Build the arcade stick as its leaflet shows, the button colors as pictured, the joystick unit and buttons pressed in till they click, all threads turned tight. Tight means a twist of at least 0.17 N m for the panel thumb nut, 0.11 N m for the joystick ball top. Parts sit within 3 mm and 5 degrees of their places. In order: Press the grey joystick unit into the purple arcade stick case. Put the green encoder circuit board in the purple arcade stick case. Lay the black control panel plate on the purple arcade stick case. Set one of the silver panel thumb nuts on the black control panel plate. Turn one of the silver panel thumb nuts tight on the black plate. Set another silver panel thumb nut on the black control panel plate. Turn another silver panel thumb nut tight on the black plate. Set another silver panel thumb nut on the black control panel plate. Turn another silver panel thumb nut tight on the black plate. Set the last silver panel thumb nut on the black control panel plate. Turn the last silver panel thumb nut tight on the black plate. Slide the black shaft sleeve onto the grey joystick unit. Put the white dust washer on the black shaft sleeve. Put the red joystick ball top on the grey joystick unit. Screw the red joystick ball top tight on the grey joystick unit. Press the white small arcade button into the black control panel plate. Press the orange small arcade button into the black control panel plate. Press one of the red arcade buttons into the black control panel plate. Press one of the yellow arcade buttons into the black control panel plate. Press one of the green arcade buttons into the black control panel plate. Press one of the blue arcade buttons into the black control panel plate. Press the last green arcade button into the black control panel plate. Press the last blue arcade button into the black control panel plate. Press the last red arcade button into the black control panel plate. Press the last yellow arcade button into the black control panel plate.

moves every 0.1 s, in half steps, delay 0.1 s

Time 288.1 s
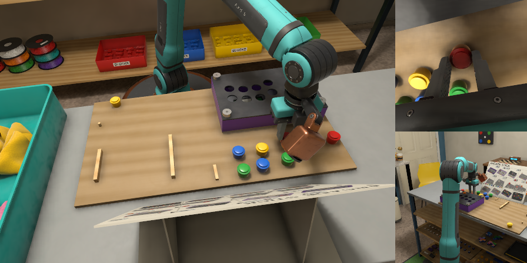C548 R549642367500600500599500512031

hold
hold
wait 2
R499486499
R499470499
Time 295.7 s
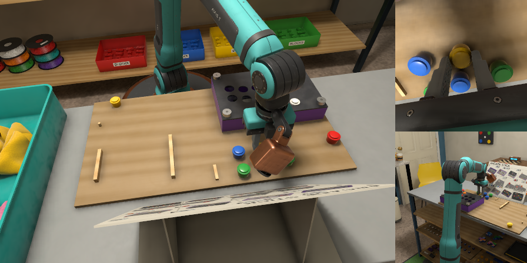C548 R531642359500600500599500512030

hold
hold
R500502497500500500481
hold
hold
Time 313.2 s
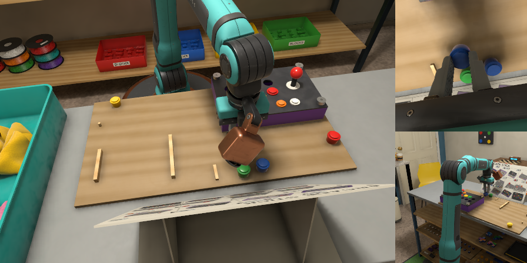C548 R515628361500600500599500512023

R497418595
R496440613
R497462625
R497486625
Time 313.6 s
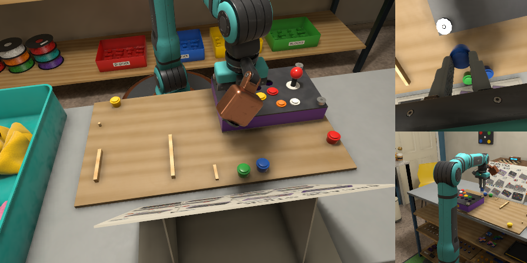C548 R515617377500600499599500512023

R497504619
R497524601
R498536579
R498542552
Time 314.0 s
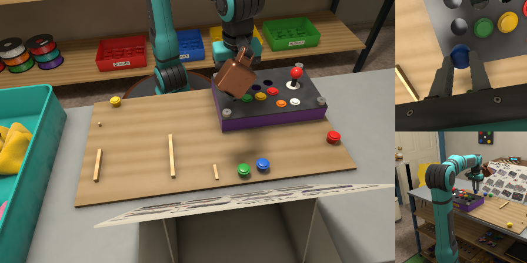C548 R515618393500600499599500512023

R497538530
R499526513
R499516504
hold
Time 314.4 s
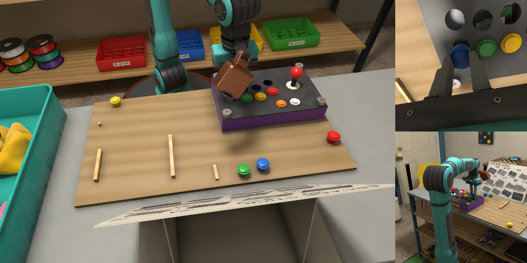C548 R515623399500600500599500512023

hold
hold
R500512497
R500522497
R500532497
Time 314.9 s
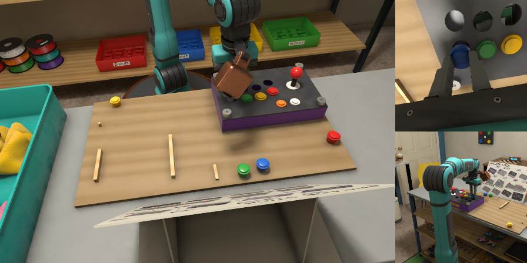C548 R515624399500600500599500512023

R500534497
R499536499
R498536496
R499538499
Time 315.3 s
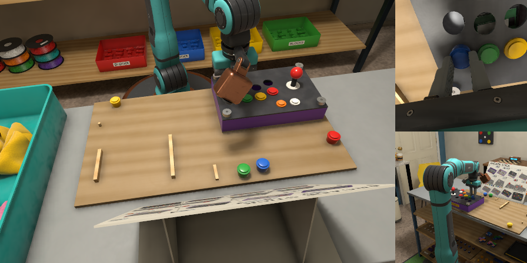C548 R515629399500600500599500512023

R500534497
R500526497
R499518499
R499512499
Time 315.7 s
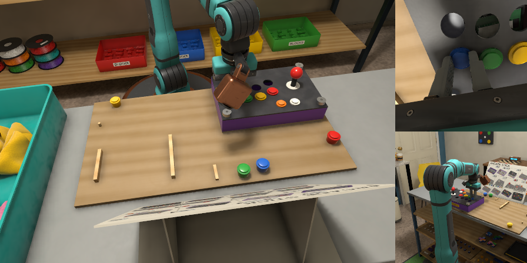C548 R515632399500600499599500512023

R499504499
R499498499
R499494499
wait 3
R499492499500500500510
R499492499500500500507
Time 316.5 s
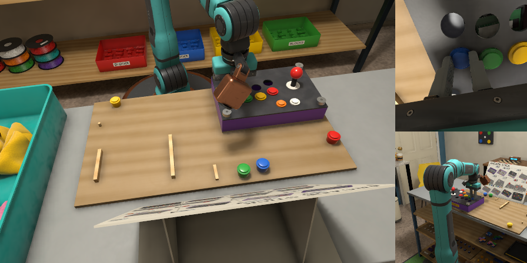C548 R515632399500600500599500512023

hold
hold
hold
hold
R500488494501504501500
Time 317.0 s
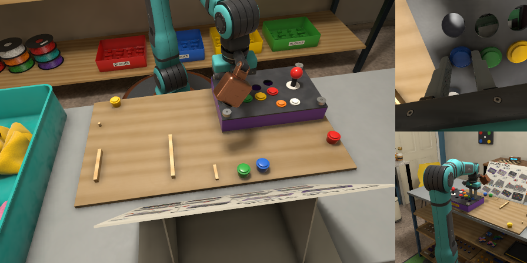C548 R515631399500600499599500512030

R500474489501508501500
R500464467500524500500
R500462443501538499500
R502470412501554499500
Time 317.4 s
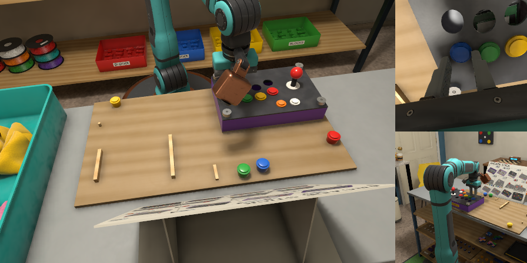C548 R515627397500600500600500505030

R504480387500562500500
R504494368500566500500
R505504358500566500500
R505516355500568500500
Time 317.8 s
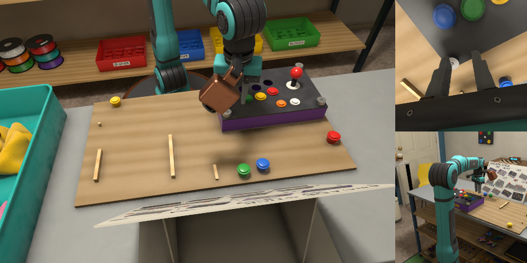C548 R516623380500600500596500472030

R505524355500568500500
R504534360499568501500
R504542368499566501500
R504550387500566500500
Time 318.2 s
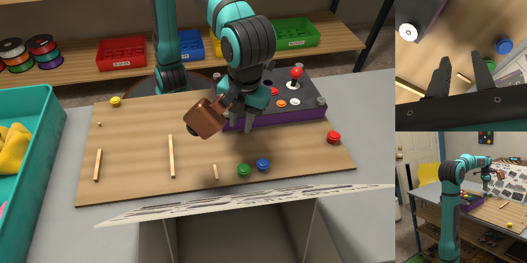C548 R516627357500600500579500439030

R503552408500566500500
R502550436500556500500
R501544460500544500500
R501530479
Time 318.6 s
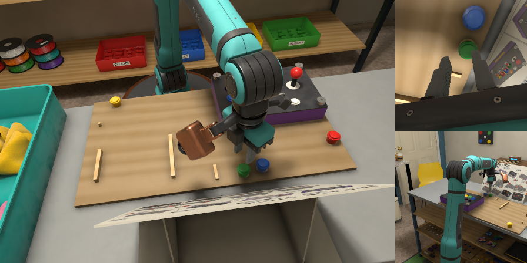C548 R517633345500600500557500418030

R498516490500514500500
R498508496
hold
hold
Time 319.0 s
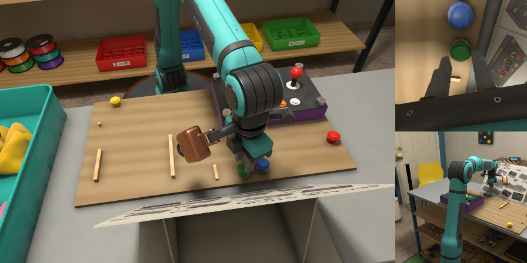C548 R517637342500600500547500412030

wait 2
R501514499
R501524499
R501532499
R500530497
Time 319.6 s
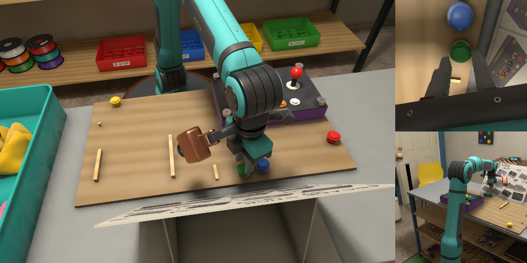C548 R517639342500600500547500412030

R499522499
hold
hold
hold
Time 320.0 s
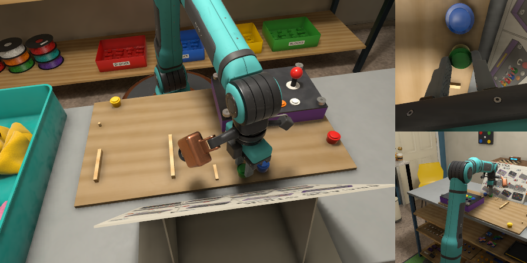C548 R517642342500600500547500412030

R500502497500500500481
hold
hold
hold
